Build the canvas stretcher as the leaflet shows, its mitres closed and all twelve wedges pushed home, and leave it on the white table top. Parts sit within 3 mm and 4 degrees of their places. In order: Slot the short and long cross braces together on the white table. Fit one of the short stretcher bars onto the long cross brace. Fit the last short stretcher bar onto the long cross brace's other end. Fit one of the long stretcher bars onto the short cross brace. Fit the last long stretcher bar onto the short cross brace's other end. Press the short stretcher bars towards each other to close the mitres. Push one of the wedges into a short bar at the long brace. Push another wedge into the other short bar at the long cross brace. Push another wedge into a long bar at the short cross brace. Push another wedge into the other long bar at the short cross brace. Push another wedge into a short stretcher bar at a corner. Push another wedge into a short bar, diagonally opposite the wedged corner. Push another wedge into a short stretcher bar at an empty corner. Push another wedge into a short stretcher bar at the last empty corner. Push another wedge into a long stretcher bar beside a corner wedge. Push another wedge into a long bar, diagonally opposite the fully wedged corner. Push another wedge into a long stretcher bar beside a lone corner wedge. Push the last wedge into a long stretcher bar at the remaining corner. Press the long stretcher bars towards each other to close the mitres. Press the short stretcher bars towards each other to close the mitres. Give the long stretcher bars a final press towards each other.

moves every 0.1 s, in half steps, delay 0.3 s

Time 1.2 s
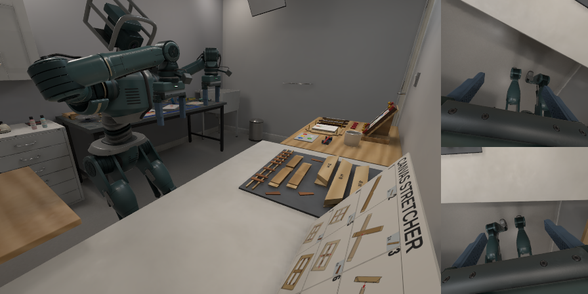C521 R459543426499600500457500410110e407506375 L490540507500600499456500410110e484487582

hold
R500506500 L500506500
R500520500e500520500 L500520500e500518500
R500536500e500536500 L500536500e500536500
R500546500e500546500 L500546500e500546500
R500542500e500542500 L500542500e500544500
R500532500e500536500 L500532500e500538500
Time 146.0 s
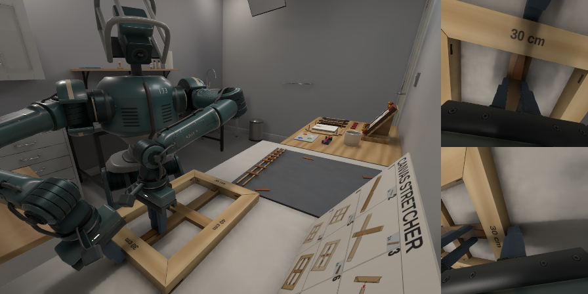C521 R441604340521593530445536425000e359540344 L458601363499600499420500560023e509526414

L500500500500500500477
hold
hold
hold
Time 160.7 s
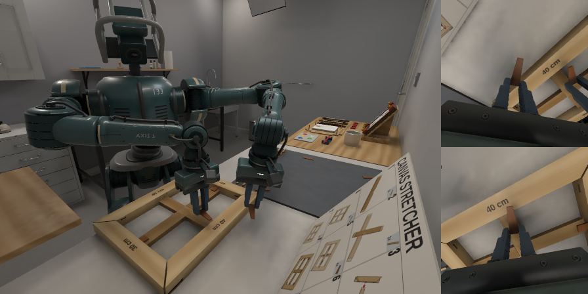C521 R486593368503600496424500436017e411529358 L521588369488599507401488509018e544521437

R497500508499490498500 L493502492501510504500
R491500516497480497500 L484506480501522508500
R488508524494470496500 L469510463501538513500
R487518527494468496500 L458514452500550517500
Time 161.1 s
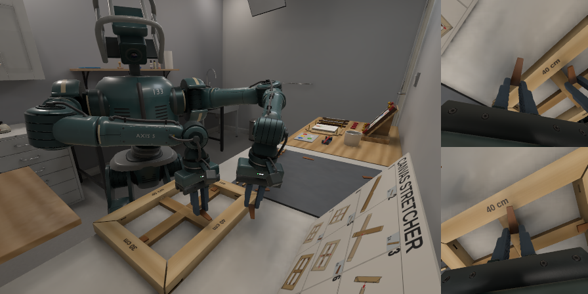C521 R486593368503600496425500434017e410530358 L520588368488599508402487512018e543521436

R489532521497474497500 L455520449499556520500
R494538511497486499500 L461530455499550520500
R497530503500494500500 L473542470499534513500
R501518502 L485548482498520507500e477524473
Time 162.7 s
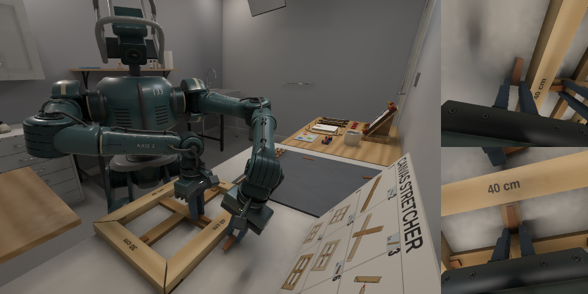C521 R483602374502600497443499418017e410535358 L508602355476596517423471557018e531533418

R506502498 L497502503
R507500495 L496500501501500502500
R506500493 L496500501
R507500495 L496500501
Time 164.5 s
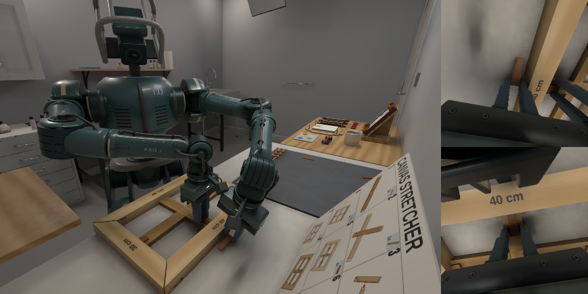C521 R485603372498600500444499417022e413535360 L506603356475595517424470557018e532534419

hold
hold
hold
R500500500500500500477
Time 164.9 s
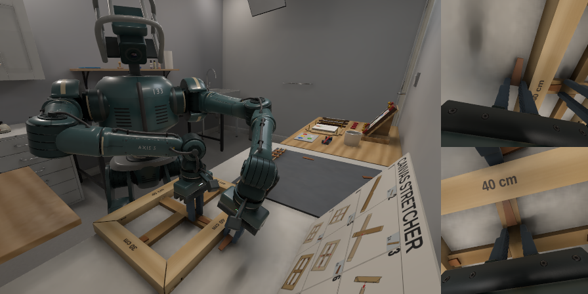C521 R481603375499600500440499420022e410534358 L506603356476596517424471558018e532533419

hold
hold
hold
hold
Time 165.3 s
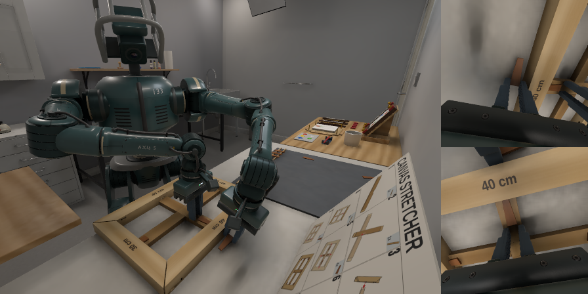C521 R481603375499600500440499420007e410534358 L506603356476596517424471558018e532533419

hold
R502502499
R504504499 L498500501501502502500
R507504495
R512502491499500498500 L496500501
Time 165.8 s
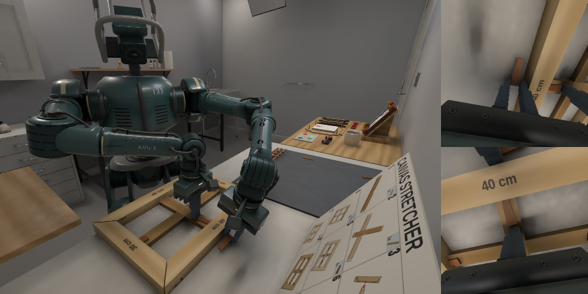C521 R481603374499600500440499420000e410534358 L506603356476596517424471558018e532533419

R513500489 L496500501
R516500485 L494500502503500501500
R520500484 L493500503
R521500483497500497500
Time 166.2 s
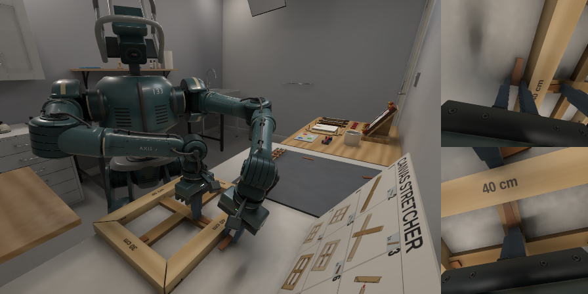C521 R483603373499600500441499420000e411535358 L506603356476596517424471558018e532533419

R521500483 L491502505
R521500481
R519500482 L490502506
R516500485 L488502507
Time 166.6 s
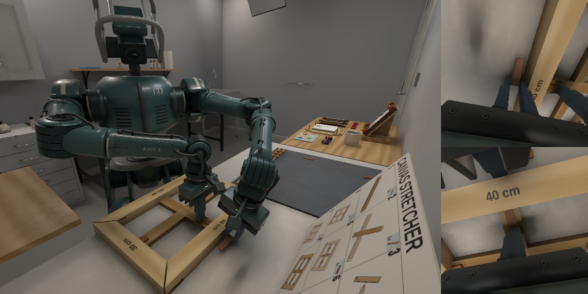C521 R486603371499600500441499419000e414535360 L506603356476596517424471558018e531533419

R513500489 L488500507504502505500
hold
L488502507
hold
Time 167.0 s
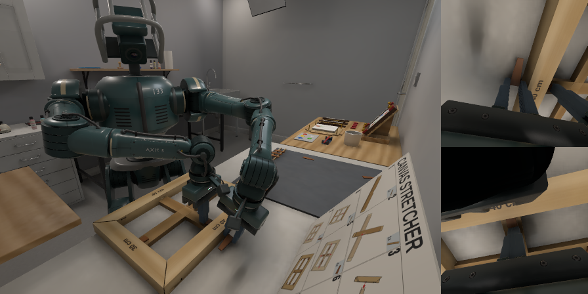C521 R488603370498600500441499419000e415536361 L506603356476596517424471558018e531533419

hold
R506500493 L490502506501502504500
R503500497 L491502505501502502500
R498498501499502498500 L493502505
R495492504 L496500501500502500500
R493478505499504498500 L501498497
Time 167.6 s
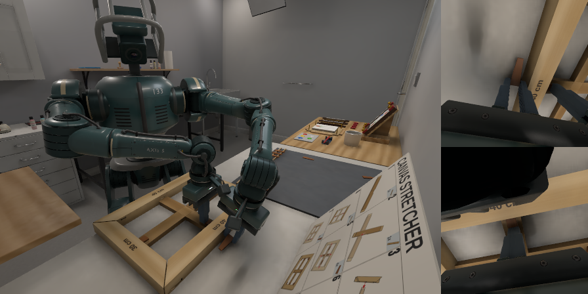C521 R488603370498600500441499419000e415536361 L506603356476596517424471558018e532533419

R493462505499504498500 L507492495
R489452504499514496500 L509480495
R481452505499526492500 L508464493500502500500
R471462507499544487500e457472476 L501454497498508501500
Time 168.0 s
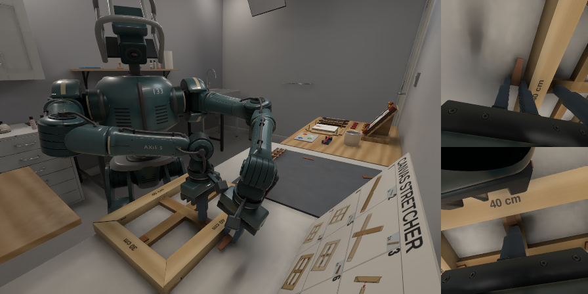C521 R487599371499600500439499421000e413534360 L506602356476596517425471559018e531533419

R464474507500556483500e447474473 L493454505494518500500
R462482508502558482500 L486468514487536501500
R465486509502552482500 L479482519482550503500
R474490506502540489500 L476494522482556503500e519492523
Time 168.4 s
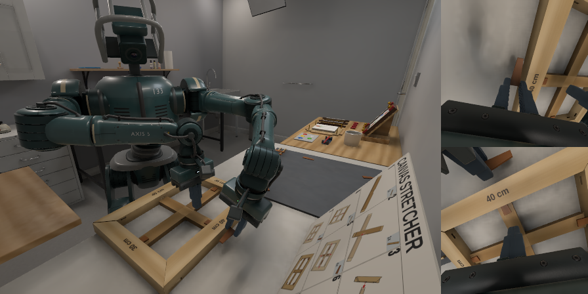C521 R480591372509600497417506445000e405528355 L507593356478596516430473566018e532529420

R486494503502524493500 L476498522482556503500e516490520
R494498502501510497500 L480502516487544501500
L487502511492530501500
L495498504496514501500
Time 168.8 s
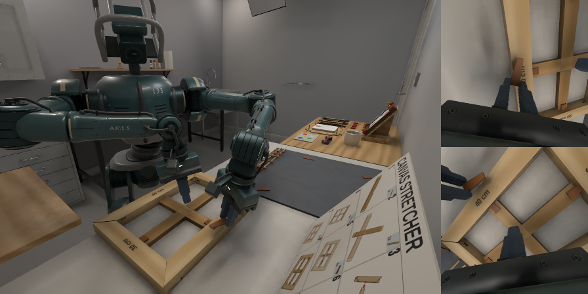C521 R476589374516599495407513466000e396527352 L502592360481598512458481589018e536527424

R500500500500500500500 L499500503
L500502500500500500500
hold
L500500500 B499500499
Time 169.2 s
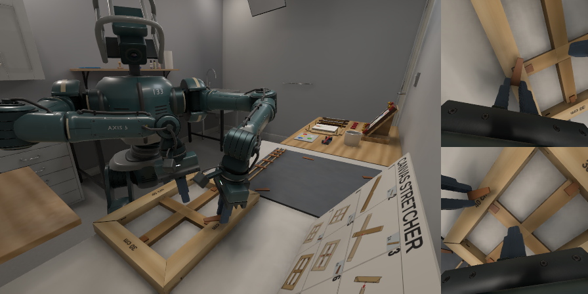C521 R475589374516599495406514468000e396527351 L501592361482598510471485594018e537527425

B493503491
B481509476
B467515458
B456520443
B449524434
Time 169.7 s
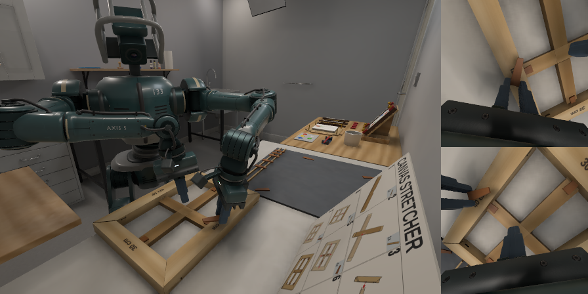C521 R472589376516599494405514472000e393527355 L496592363483598511475485596018e536527425

B446526431
B448525433
B454522440
B464517452
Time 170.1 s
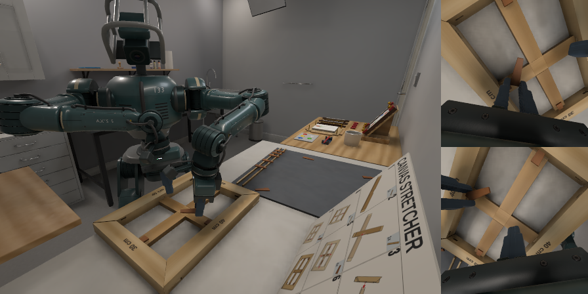C521 R458589389515599492402514488000e375527384 L480592372485598514491485598018e528527427

B477511468
B490504486
hold
hold
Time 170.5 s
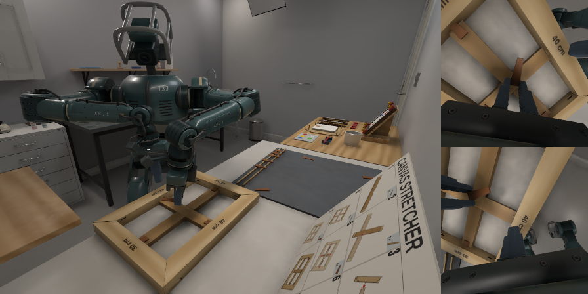C521 R448588402514598489401514502000e365527408 L467592382487598515505485599018e523527429

hold
hold
hold
R496502501499508498500 L499500503498508501500
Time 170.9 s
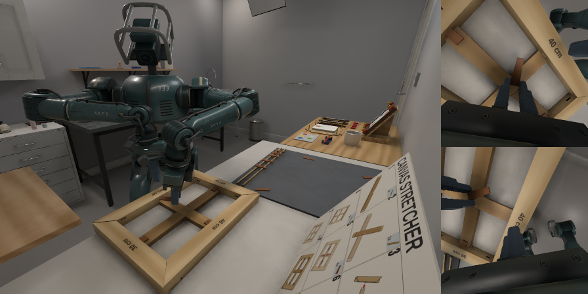C521 R447589402513599490401514502000e365527409 L466592381487598516505485599018e523527429

R490504506500518494500 L497500508496516501500
R483508511499532487500 L491500516493530503500
R476510516500542483500 L489500521488542502500
R472514517503550480500 L488500524486550503500
R470516518504552477500 L488500524486552503500
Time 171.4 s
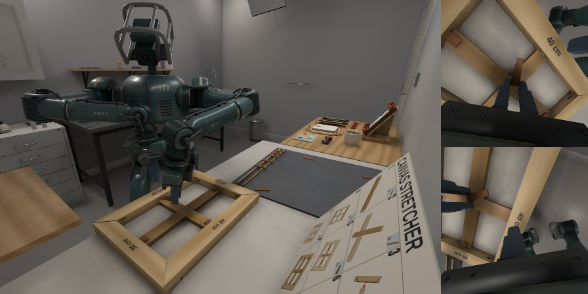C521 R446589403515598488402517511000e362528409 L466592382488598515513487598018e523527429

R475520514503546480500 L487508522488546502500e508498505
R481526512502536484500 L490516519490538502500e506496504
R488536507503522490500e481522505 L494528513494524500500e503508501
R493544505502510495500e493522503 L498536507498512501500e501518497
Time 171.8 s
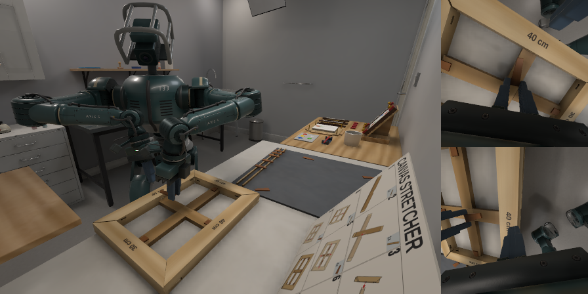C521 R440592406524595482415530544000e351533411 L463592387490599509547497588018e526527431

R498536501 L499532503500506500500
R500526500500502500500 L500524500500502500500
R500512500
hold
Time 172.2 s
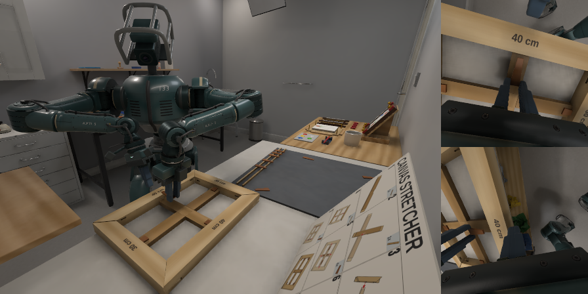C521 R438601408528594480424535555000e349537411 L462599390491599507560500580018e526530431

R500500500
L500500500
hold
hold
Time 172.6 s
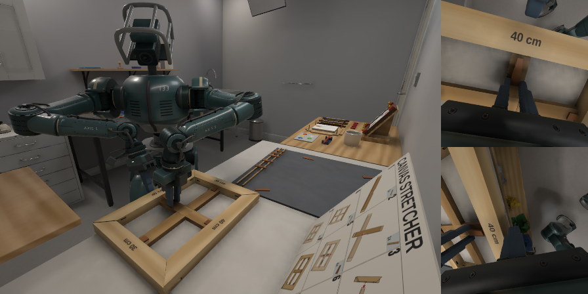C521 R438602408527594479424534556000e349538411 L462600390491599507560500580018e526530431

hold
R499500498
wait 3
R504502499 L500502500497502497500
R507506497 L500504500493502492500
R509508496 L500506500492504490500
R507508497 L500506500492504490500
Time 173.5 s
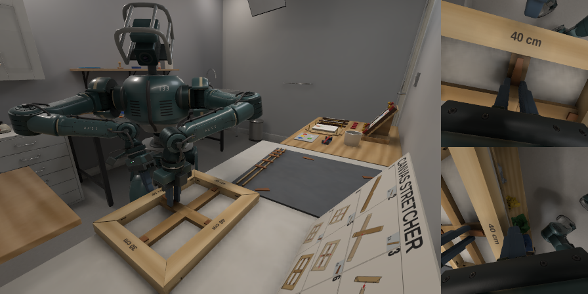C521 R438602407527594479424535556000e349538411 L462600390491599507560500580018e526530431

R507506495 L499506503493502492500
R505504496 L497506503496502495500
L495504504
R502500499 L493502505
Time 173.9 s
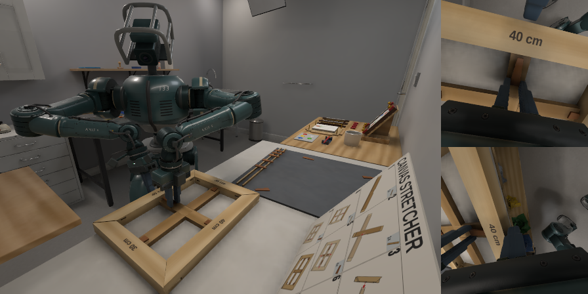C521 R440604407527594479424534556000e351539411 L462601390498600501562501578018e524529430

R504498499 L493500505
L491500505
R501498497 L492500507
R501498497499498498500 L492500507
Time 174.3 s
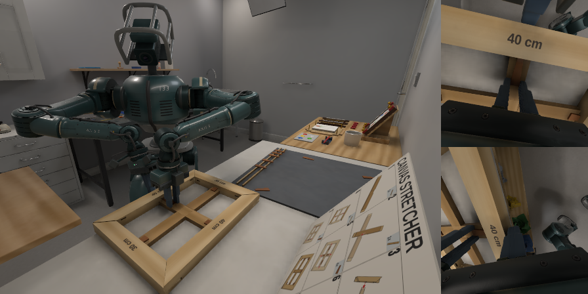C521 R440604406527594479424534556000e351540411 L461602391499600500563501578018e524529429

hold
R503498497497500499500 L495500504
hold
hold
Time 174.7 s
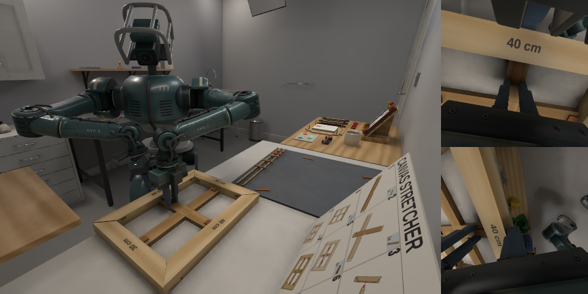C521 R440604406528594480424534555000e351540411 L460602391499600499563501578018e523529429

L495500504501500502510
L495500504501500502505
hold
hold
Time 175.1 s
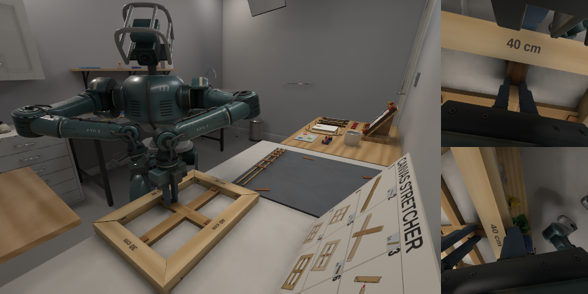C521 R440604406527594479424534555000e351539411 L460602392500600499563501578018e523529429

L503500497
R498502501 L515500488500496500500
R499502503 L527498481500494500500
R499502503503500501500 L524498484
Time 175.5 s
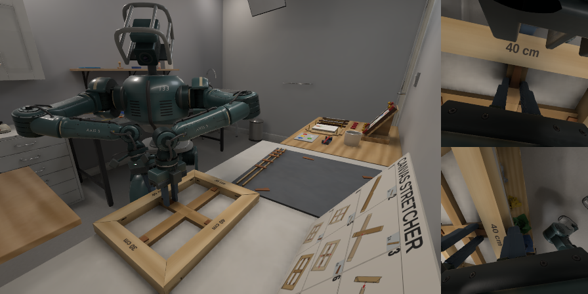C521 R441604406528594479424535555000e352539411 L459602392499600500563501578023e523529429

L514498491500498500500
hold
hold
L500500500500500500477
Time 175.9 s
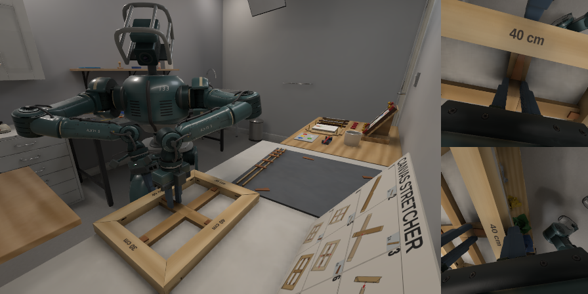C521 R440604406527594479424534555000e351540411 L463601389499600500561501580023e525530430

hold
hold
hold
hold
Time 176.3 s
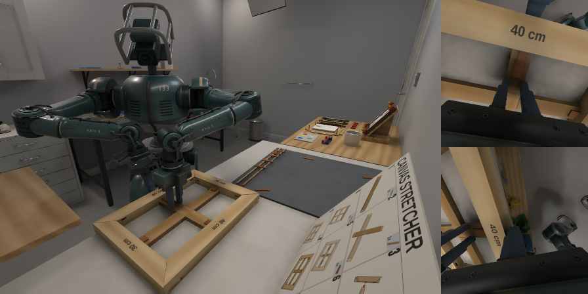C521 R440604406527594479424534555000e351540411 L464601389499600500560501580017e525530430

hold
hold
L497502503
R501498497497500499500 L493504505
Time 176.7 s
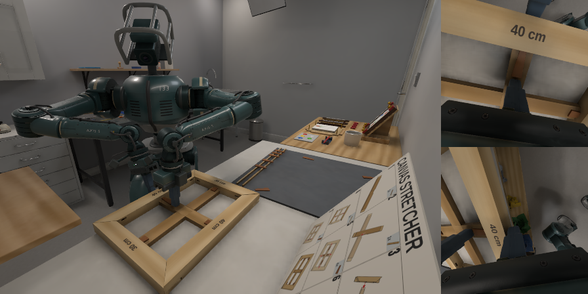C521 R440604406527594479424534555000e351540411 L464601389499600500560501580000e525530430

L488504509
R503498497 L486502509
L483502513503500501500
R505498496499500498500 L480502514
L477502517
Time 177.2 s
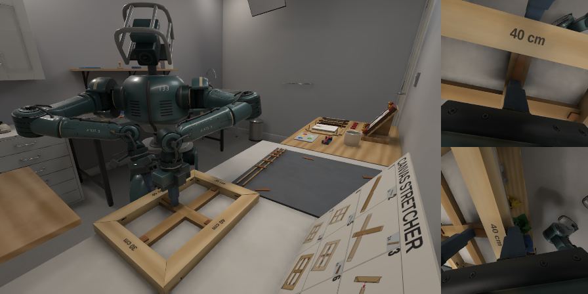C521 R440604406528594479424535555000e351539411 L462602390499600499560501580000e524530430

L475502518
L473502519501502504500
L475502518e489496494
R508498493 L477502517
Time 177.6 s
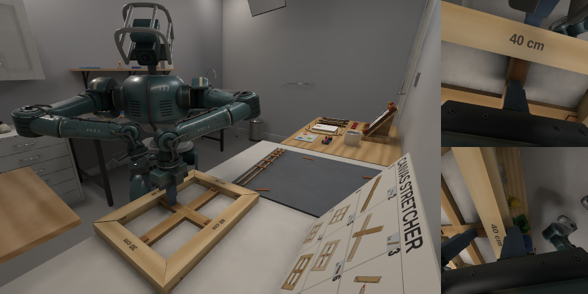C521 R440604406527594479424534555000e351539411 L460602391500600500560501580000e523530429

R510496492496500495500 L480502514504502505500
hold
R510496492 L488502509
hold
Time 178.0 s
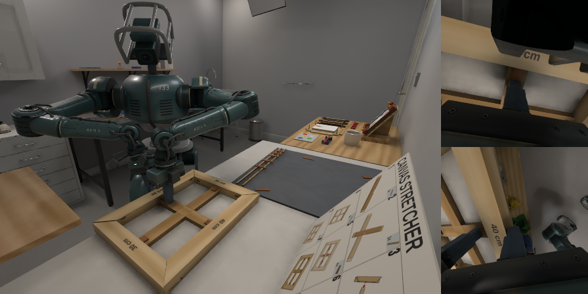C521 R440604406527594479424534555000e351539411 L457602393499600499560501580000e522529428

hold
R508498493499500496500 L491502505
R507498495499500498500 L495500504501500502500
R505500496 L500498500
R503502497499500498500 L505494496500500500500
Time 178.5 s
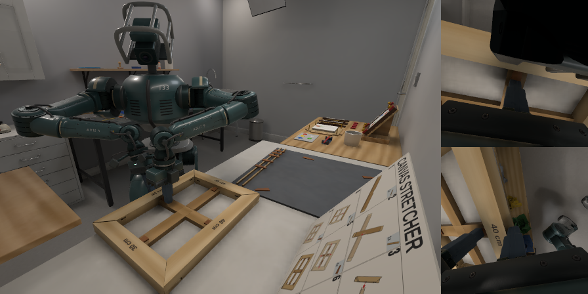C521 R440604406527594479424535555000e351539411 L457602394499600500560501580000e522529428

R498500501500500500500 L507482495
R493494505 L506468493
R492480507 L501458491500498500500
R491464505 L492452486500496500530
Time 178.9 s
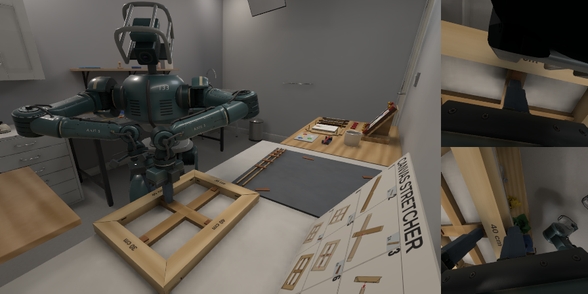C521 R440604406527594479424534555000e351539411 L458600393499600499560501580000e522528429

R493454503 L481458477500492500500
R497456503 L473470468500488500500
R499470503 L463480454500484500500
R500484500 L457490444500480500500
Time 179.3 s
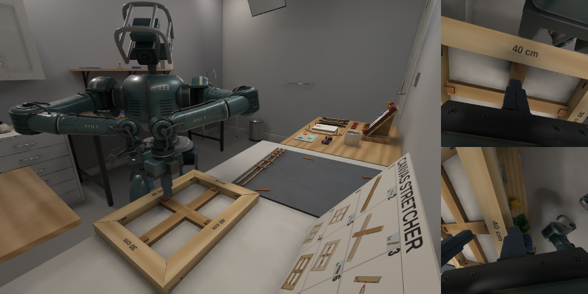C521 R439597407527594479424535555000e349536411 L456592390499600499558501582009e521525428

L450504436500476500500e427500470
Re502492499 L447512435500476500500
L458514445498482501500
L472512466498488501500
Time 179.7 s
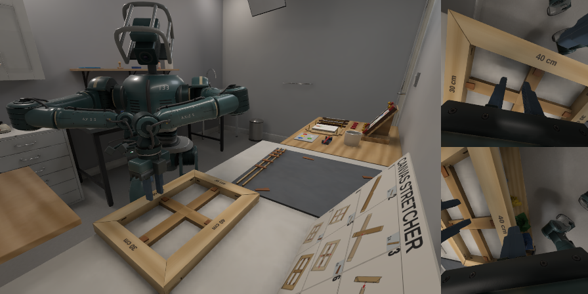C521 R439593407527594479424534555000e349534411 L448589379499600500546500589030e509525422

L487508483498492501500
hold
L499502498500500500500
L502500499
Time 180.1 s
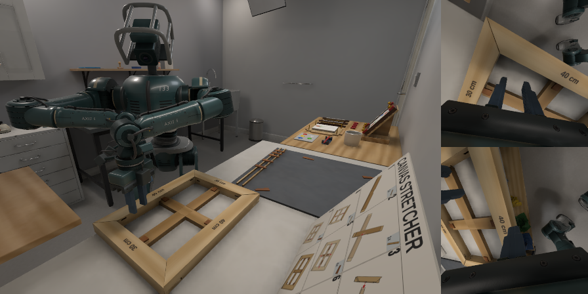C521 R439593407527594479424534555000e349533411 L441592371499600500536501593030e499527419

hold
hold
hold
hold
L501500497
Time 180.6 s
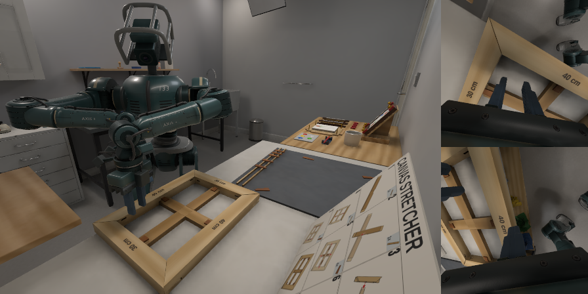C521 R439593407527594479424534555000e349533411 L441592371499600500536501593030e499527419

hold
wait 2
B500501503
B500506511
B499512522
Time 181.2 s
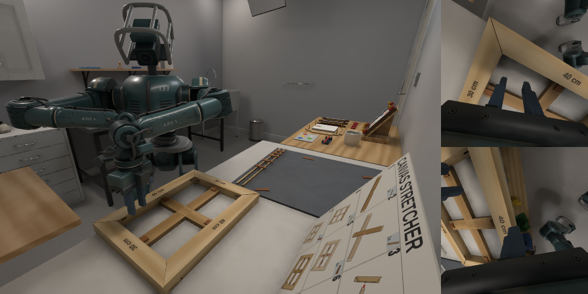C521 R439593407527594479424534555000e349533411 L442592370499600500536501593030e499527419

B498519534
L503500501 B497524544
B496529553
B495532560
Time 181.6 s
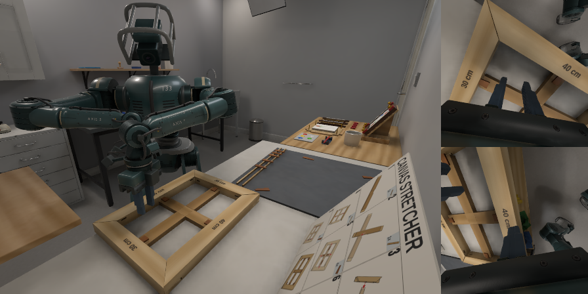C521 R448593409529594481421534551000e359533408 L453592372499600500531501595030e507527424

B495535566
B494536568
B494537568
B494535565
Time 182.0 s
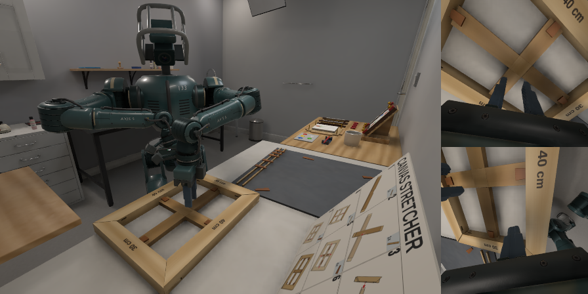C521 R480593419532594487413534535000e388533401 L492592384499600499512501599030e532527443

B495533561
B496529555
B497525546
B498519536
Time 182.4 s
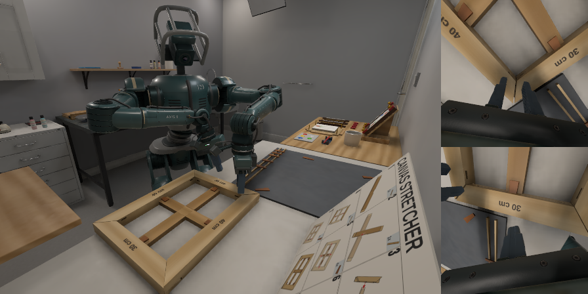C521 R506593433533594492408534520000e423533400 L524592401499600499496501600030e556527468

B498513525
B499507513
hold
hold
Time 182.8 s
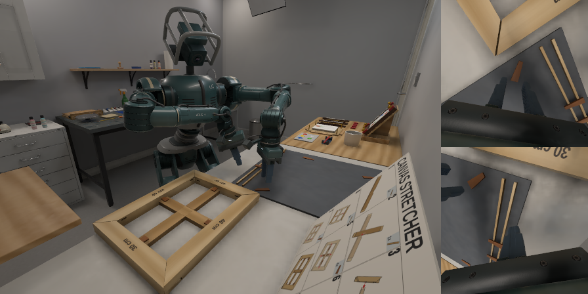C521 R522593444534594495407534510000e443533403 L543592414499600499485501599030e568527485

hold
hold
hold
L499500498
